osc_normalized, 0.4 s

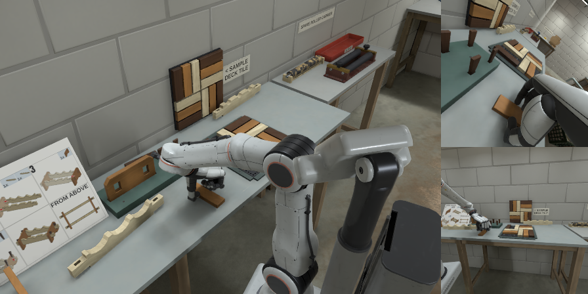R 458 -211 861, 0 0 -100, -19 -98 0, 20, tips 24 38 156, 24 95 157, 9 62 106, -14 57 94, -30 55 85. Base. Camera -48 575 1787, 38 -69 -61, -88 -48 -1

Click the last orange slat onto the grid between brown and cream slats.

[0.000, 0.000, 0.000, 0.000, 0.000, 0.000, 0.91, 0.007, 0.057, -0.020, 0.007, -0.049, -0.008, 0.000, 0.000, -0.039, 0.002, -0.001, -0.030, -0.004, 0.009, -0.033, 0.000, 0.000, 0.000]
